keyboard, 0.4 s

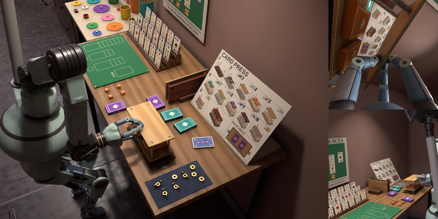R -97 942 853, 89 0 45, 2 -100 -3, 0, tips 0 -12 145, 6 4 145, -4 4 146. Base. Camera 1079, 0 71 71, 100 0 0

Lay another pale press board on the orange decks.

> f3 w1 z35
